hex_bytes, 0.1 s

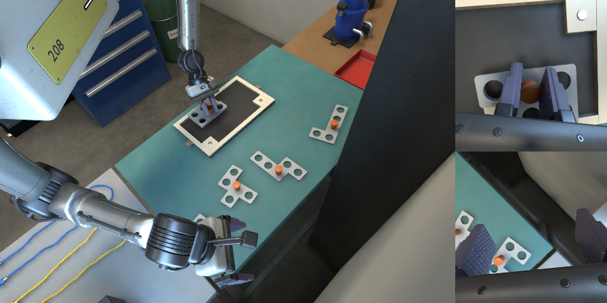R -53 611 154, 57 82 7, 12 0 -99, 94. L -155 760 677, 25 84 -47, -88 -1 -47, 23. Base. Camera 820, -10 83 54, 99 12 0

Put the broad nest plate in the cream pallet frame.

8008008008008008000007FE7FE805800800800FFF800800800
